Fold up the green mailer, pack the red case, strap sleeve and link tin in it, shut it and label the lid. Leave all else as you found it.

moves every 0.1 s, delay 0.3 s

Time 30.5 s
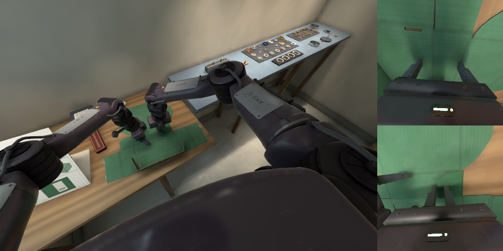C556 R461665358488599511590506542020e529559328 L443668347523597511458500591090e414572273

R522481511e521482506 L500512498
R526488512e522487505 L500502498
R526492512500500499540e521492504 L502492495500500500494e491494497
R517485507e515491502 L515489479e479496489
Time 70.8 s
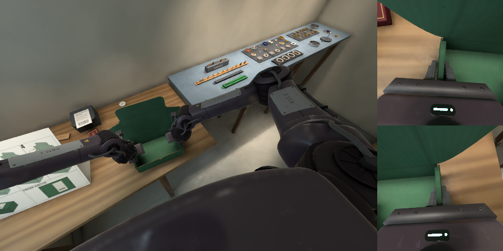C556 R483664346481589542591500542009e562563330 L432667322483591538591499542020e391563257

L495513500504500507500
L496512501
L498507502507500501500
L500502502508500498500
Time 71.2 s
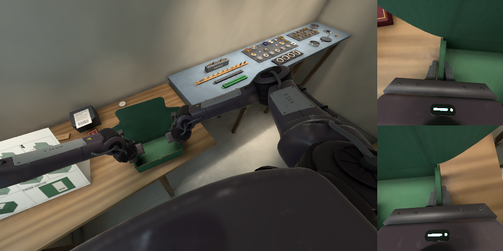C556 R483664346481589542591500542009e562563330 L431667322479591535591504542017e393564259

L500496502
L499492502e497494499
L500493501
hold
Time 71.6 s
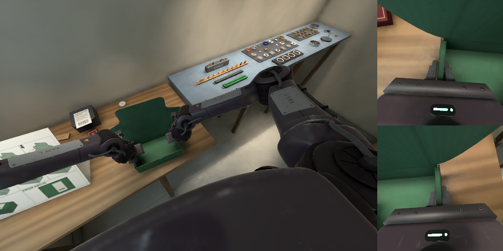C556 R483664346480589542591500542009e563563329 L432665322482591538591500542017e392563257

L501498499502500500500
L500499499
hold
R501500499 L501500500
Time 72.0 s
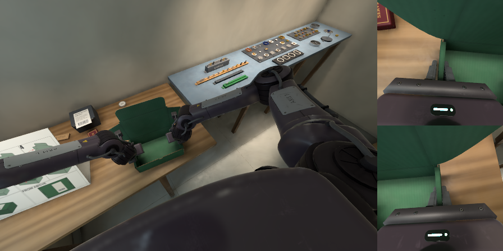C556 R484664346481589542591500542009e563563328 L432664322481589541591500542017e391561256

R504500502499502500500 L503500507500502500500
R509500507499504500500 L505499515500505500500
R514500512500507500500 L508499525500507500500
R517500515500510500500 L511500532500509500500
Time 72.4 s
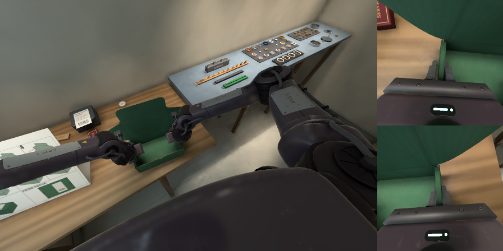C556 R484664346481589542591500541009e563563328 L433664323482589542591500541017e392562257

R518500517500511500500 L512499535501510500500
R518500516500510500500 L512499535501511500500
R518500515500510500500 L512499535500511500500
R517500515500510500500 L513498535500510500500
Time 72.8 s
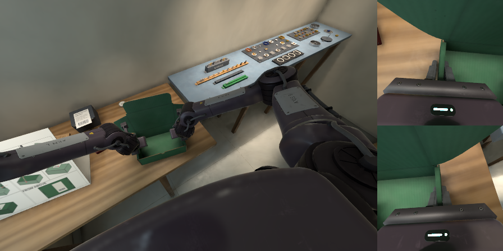C556 R491664352487589544596500528009e566563328 L436664336487589544596500529017e397561262

R516500515500510500500 L513498535501510500500
R515500514499510500500 L513499533501510500500
R512500511499508500500 L511500526500508500500
R509500507500506500500 L508499519500506500500
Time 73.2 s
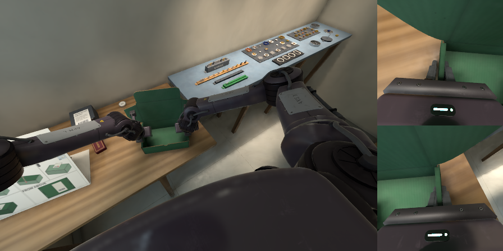C556 R498664359494589546599500513009e569563327 L442664352494589545599500513017e406562270

R505500503 L503499509
hold
hold
hold
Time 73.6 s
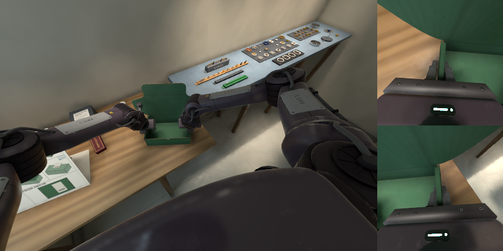C556 R502664363498589546600500504009e570563326 L445664361498589546600500504017e413563274

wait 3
L499499498
hold
hold
R499500499499500500517 L499499499500500500509
hold
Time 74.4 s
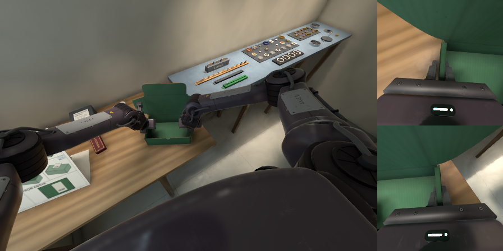C556 R502664363498589546600500504009e570563326 L445664361498589546600500504017e413563274

hold
hold
hold
R500499499
R500495498 L500496497
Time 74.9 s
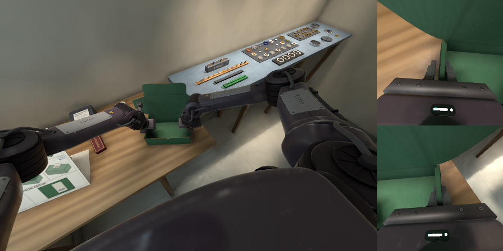C556 R502664363498589546600500504017e570564327 L445664361498589546600500504026e413563274

R500481492499500500500 L500478489499500500500
R500465485498501500500e503485502 L500459480496500500500e483472496
R501458479496501499500 L498451474493500499500e482467494
R504460477494500499500 L493455468492500499500e482471491
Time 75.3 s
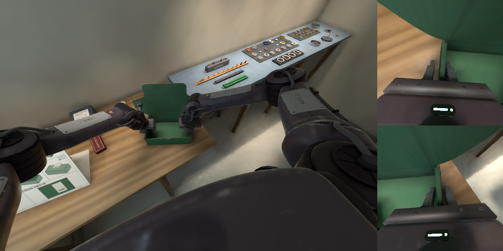C556 R502661362498589545600500504026e571562326 L445661359498589545600500504026e410560272

R515467479493500499500 L481469465493500500500
R526474484494500499500 L469483462496500500500
R536484492496500500500 L462492462
R539493497 L460497462
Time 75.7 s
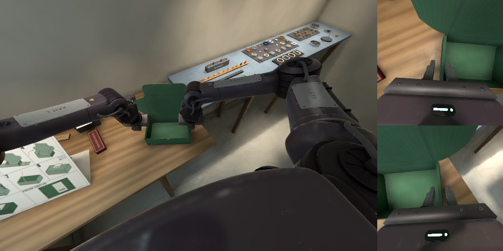C556 R505645354498593538600500504026e576555326 L441643347499593536600500504026e400548268

R525497499 L460499462
R509499499 L459499463
L458499464e478493458
L461499466e482494460
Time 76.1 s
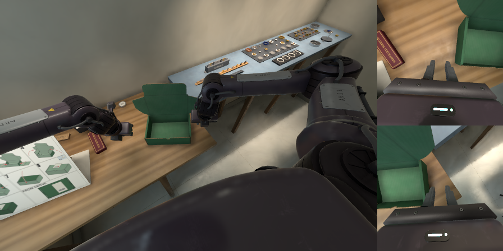C556 R519640352498594534600501504026e590552320 L424641331499594535600500504026e385545251

L477499478
L493499491
hold
hold
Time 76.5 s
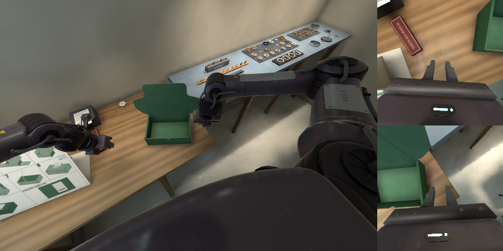C556 R520640352499594534600500504026e591552320 L410640318499594535600499504026e378543234

hold
hold
R499499498
R499498498
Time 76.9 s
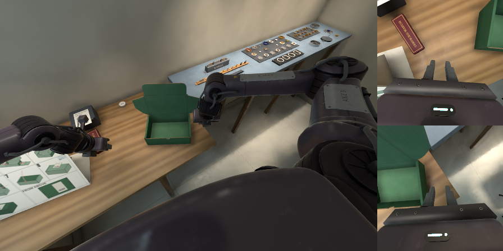C556 R519640352498594534600500504026e590552320 L409640317499594535600500504026e377543234

hold
hold
hold
B501502496
